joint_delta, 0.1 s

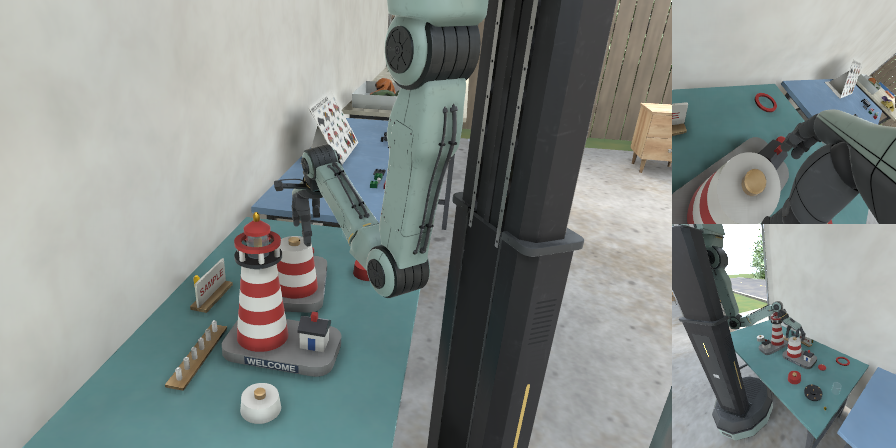R joints 78 1 116 -10 -81 15, 163 -481 200, 0 0 -100, -9 -100 0, 101, tips 20 -3 149, 30 116 150, 8 117 150, -13 48 79. Torso joints 721. Base. Camera 475 758 810, -28 -86 -42, -95 30 1

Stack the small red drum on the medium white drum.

R572502488537517444501t500499500i500500500m500500500r500500500 B500500500
